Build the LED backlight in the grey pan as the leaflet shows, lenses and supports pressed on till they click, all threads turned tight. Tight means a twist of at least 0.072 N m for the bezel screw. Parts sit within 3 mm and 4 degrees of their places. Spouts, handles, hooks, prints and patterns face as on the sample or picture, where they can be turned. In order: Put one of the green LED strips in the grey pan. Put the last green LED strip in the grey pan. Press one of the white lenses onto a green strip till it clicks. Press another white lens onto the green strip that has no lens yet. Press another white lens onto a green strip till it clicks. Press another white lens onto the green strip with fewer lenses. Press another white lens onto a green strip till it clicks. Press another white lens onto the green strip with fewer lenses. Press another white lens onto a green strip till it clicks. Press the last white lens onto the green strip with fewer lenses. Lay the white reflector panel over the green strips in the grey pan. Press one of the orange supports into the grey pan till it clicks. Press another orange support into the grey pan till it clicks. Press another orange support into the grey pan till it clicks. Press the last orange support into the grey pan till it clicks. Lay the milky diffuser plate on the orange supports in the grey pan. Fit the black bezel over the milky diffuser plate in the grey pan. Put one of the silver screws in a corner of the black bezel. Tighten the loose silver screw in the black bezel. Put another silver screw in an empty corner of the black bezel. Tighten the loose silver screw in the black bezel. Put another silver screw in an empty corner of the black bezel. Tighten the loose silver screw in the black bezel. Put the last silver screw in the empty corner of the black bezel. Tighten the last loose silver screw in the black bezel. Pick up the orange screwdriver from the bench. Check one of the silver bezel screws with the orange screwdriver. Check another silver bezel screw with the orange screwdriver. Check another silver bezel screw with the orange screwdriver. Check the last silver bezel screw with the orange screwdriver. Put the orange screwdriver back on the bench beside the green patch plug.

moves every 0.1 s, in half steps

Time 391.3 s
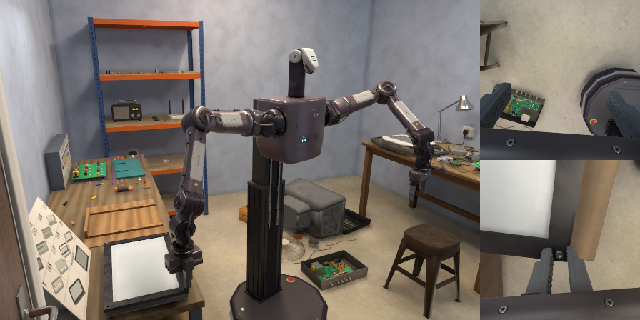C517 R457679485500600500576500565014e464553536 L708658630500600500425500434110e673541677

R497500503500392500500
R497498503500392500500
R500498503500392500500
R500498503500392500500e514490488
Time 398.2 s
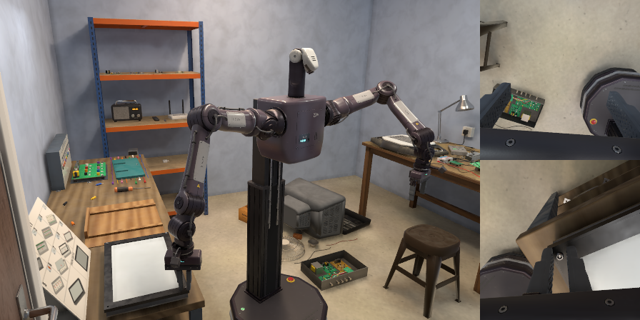C517 R456680485500600500401500488015e471549530 L708658630500600500425500434110e673541677

R500498503500392500500
R498498501499392498500
R500498503499392498500
R500498503500394500500
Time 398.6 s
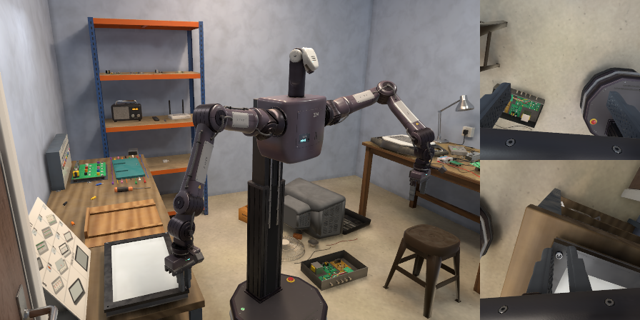C517 R456680485500600500442500419015e476547527 L708658630500600500425500434110e674541677

R501498502500392500500
R500498503500392500500
R500498503500392500500
R498498501499400498485
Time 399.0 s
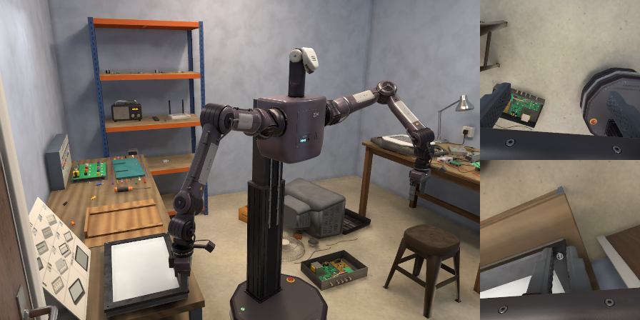C517 R456680485500600500520500402015e483547523 L708658630500600500425500434110e673541677

R498498501499440498500
R500498503500490500500
R500496503500544500500
R500498503500588500500
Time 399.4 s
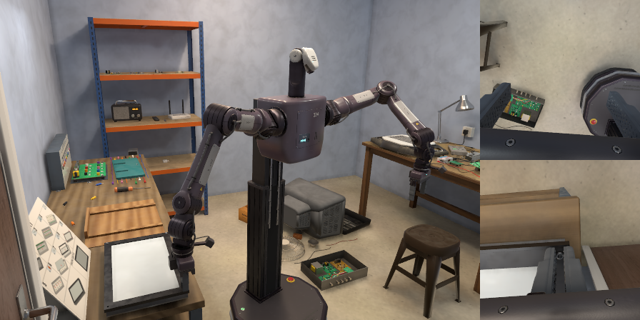C517 R456680485500600500532500405008e483547522 L708658630500600500425500434110e673541677

R500498503500606500500
R500496503500608500500
R500496503500608500500
R498496501500608500500
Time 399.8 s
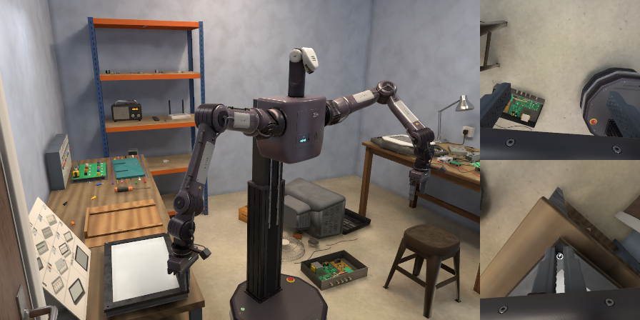C517 R456680485500600500453500412008e476547527 L708658630500600500425500434110e673541677

R498496501498606501500
R498496501498606501500
R498496501500608500500
R498496501500608500500
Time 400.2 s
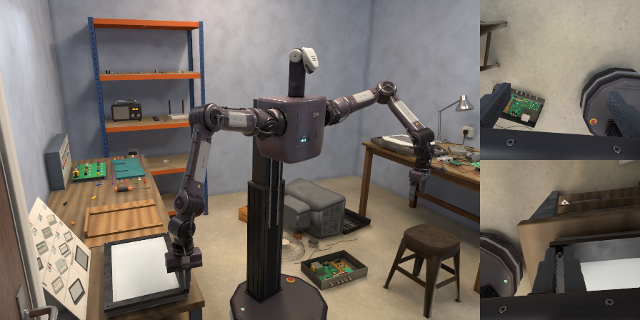C517 R456680485500600500403500474008e471549530 L708658630500600500425500434110e673541677

R498496501498608501500
R498496501498608501500
R498496501500608500500
R498496501500608500500
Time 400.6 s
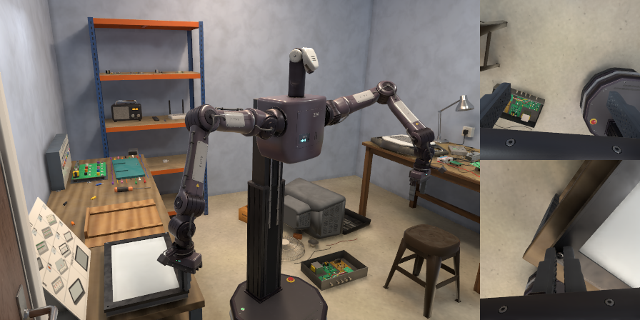C517 R457680485500600500416500554008e468550533 L708658630500600500425500434110e673541677

R498496501500606500500
R498496501500606500500
R498496501501608502500
R498496501501608502500
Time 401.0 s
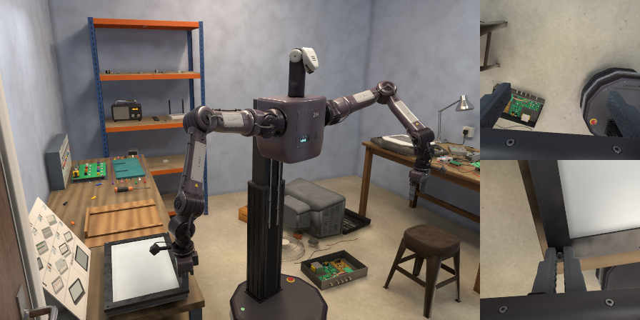C517 R457680485501600500481500598008e466552535 L708658630500600500425500434110e673541677

R497496503498608501500
R497496503498608501500
R497496503500608500500
R497496503500608500500
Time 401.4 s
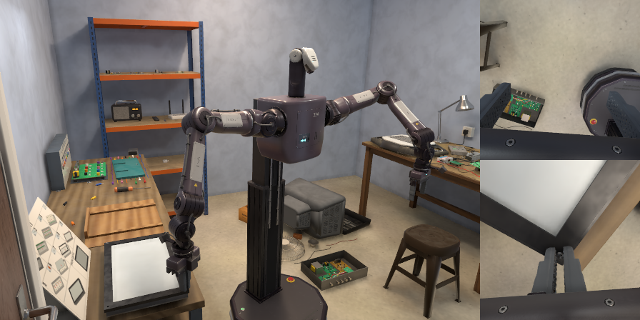C517 R457680485500600500559500580008e464553536 L708658630500600500425500434110e673541677

R497496503500608500500
R497496503501600502500
R498496504501562502500
hold
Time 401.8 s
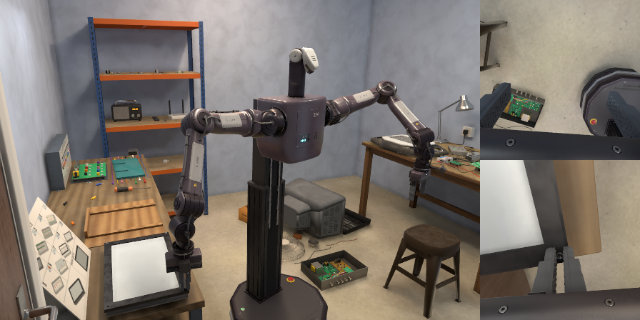C517 R456680485500600500597500526008e463554537 L708658630500600500425500434110e673541677

hold
R500496503500500500500
hold
R500496503500498500510
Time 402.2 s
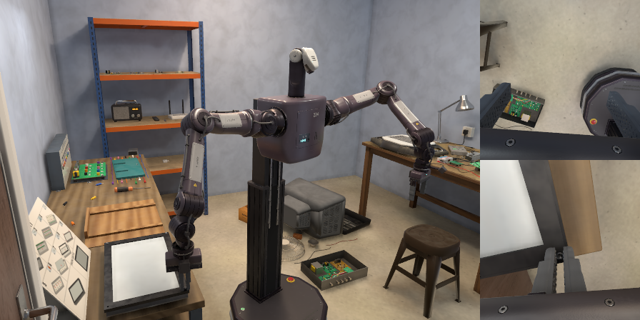C517 R456680485500600500597500524008e463554537 L708658630500600500425500434110e673541677

R498496504500498500507
R498496504500490500500
R498496504500452500500
R497496503498412501500
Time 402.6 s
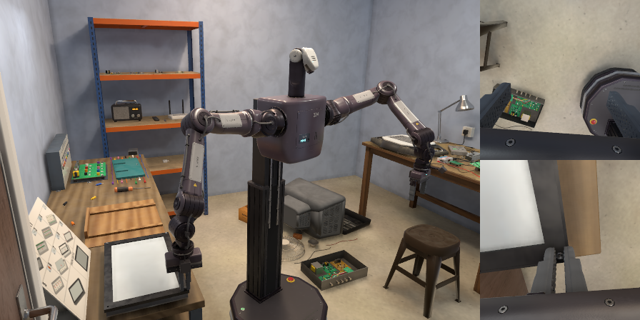C517 R456680485500600500592500539016e463554537 L708658630500600500425500434110e673541677

R500498503500394500500
R503498503500392500500
R501498502500392500500
R500498503500392500500
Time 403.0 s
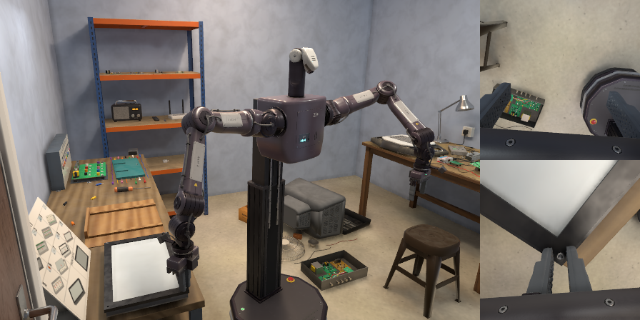C517 R456680485500600500535500594015e465553536 L708658630500600500425500434110e674541677

R500498503500392500500
R500498503499392498500
R500498503499392498500
R501500502500392500500
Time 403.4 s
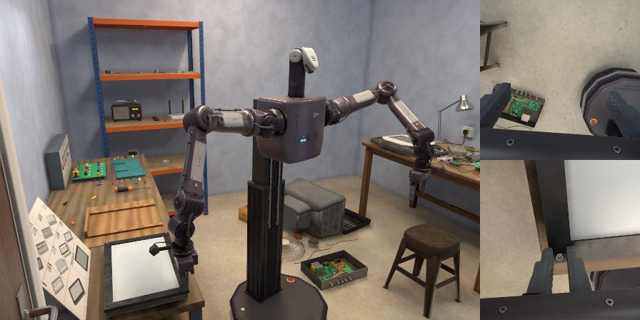C517 R456680485500600500455500589015e466551534 L708658630500600500425500434110e673541677

R500500503500392500500
R500498503500394500500e517492486
R500496503498394501500
R500498503499392498500
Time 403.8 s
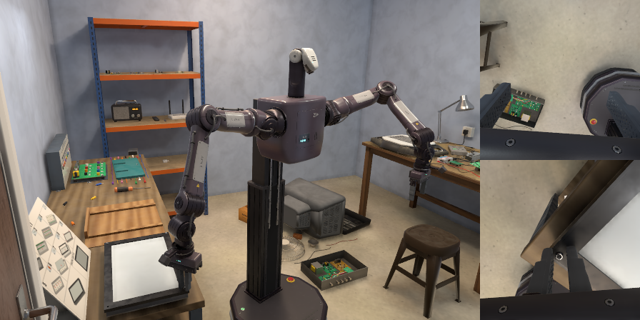C517 R456680485500600500404499529015e469550532 L708658630500600500425500434110e673541677

R500498500499392498500
R498498501500392500500
R500498503500392500500
R500498503500392500500
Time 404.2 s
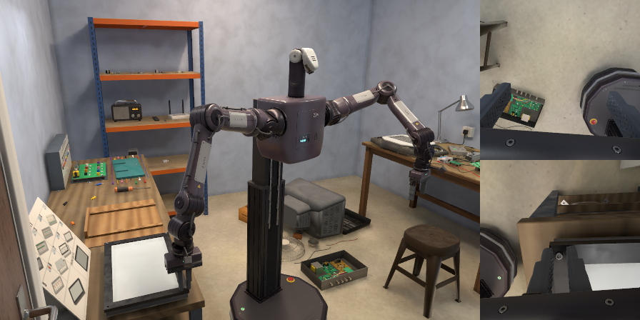C517 R456680485500600500414500449015e473548529 L708658630500600500425500434110e673541677

R500498503500392500500
R500498503499394498500
R500498503499394498500
R500498503500392500500
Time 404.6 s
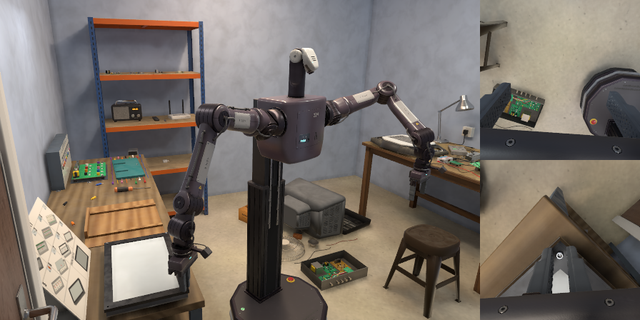C517 R456680485500600500469500405015e478547525 L708658630500600500425500434110e673541677

R500498503500392500500
R500496500500400500485
R498496501500440500500
R500498503500488500500
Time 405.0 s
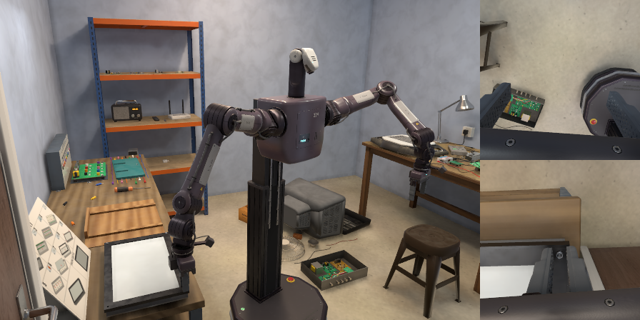C517 R456680485500600500544500410015e484547522 L708658630500600500425500434110e673541677

R500498503500544500500
R500498503500588500500
R498498501500606500500
R498498501498608501500
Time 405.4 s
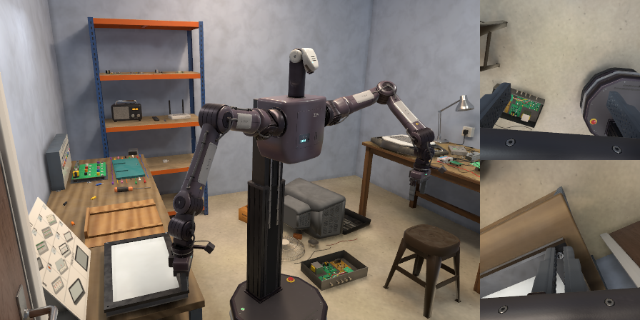C517 R456680485500600501492501400008e479547525 L708658630500600500425500434110e673541678

R498498501498608501500
R498498501499608498500
R498498501499608498500
R498498501498606501500
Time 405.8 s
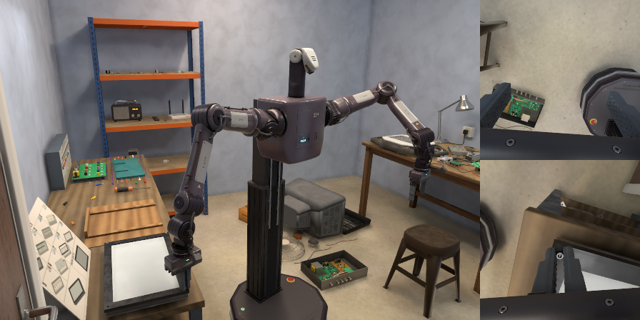C517 R456680485501600500421501438008e473548529 L708658630500600500425500434110e673541677

R498498501498606501500
R498498501500608500500
R498498501500608500500
R498498501500608500500
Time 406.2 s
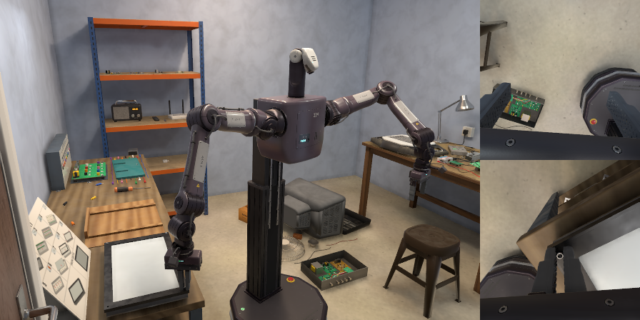C517 R456680485500600500401500515008e469550532 L708658630500600500425500434110e673541677

R498498501500608500500
R498498501500608500500
R498498501500606500500
R498498501500606500500
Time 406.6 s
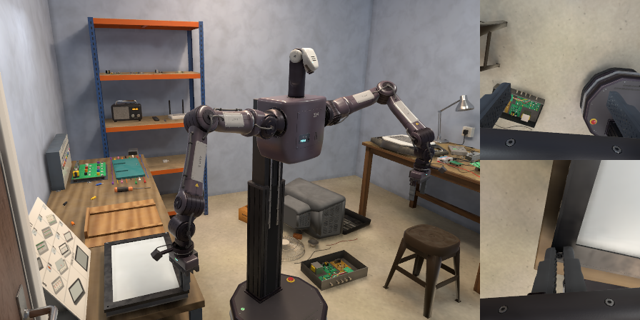C517 R456680485501600500444500583008e466551534 L708658630500600500425500434110e673541677

R498498501501608502500
R498498501501608502500
R498498501500608500500
R498498501498608501500
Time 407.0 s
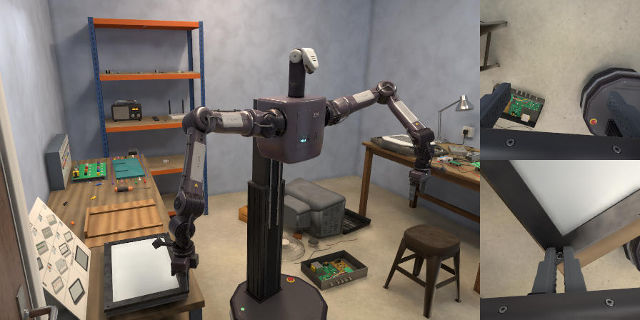C517 R456680485500600500522500597008e465553536 L708658630500600500425500434110e673541677

R497498503498608501500
R497498503500608500500
R498498501500608500500
R498498501500600500500
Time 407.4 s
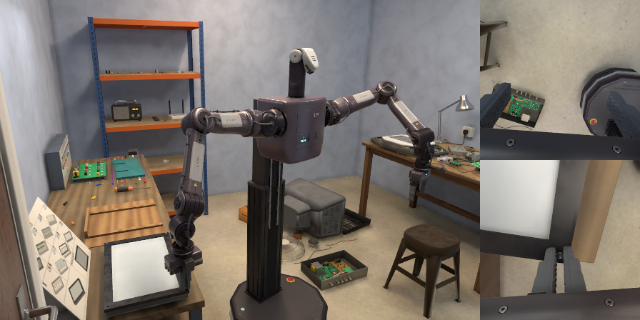C517 R456680485500600500587500550008e463554537 L708658630500600500425500434110e673541677

R498498501500562500500
R498498501500522500500
hold
hold
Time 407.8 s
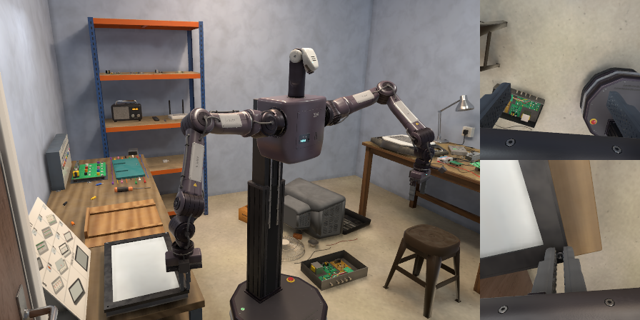C517 R456680485500600500597500524008e463555537 L708658630500600500425500434110e673541677

R498496501500496500510
R498496501500488500507
R498496501500452500500
R497496503498414501500
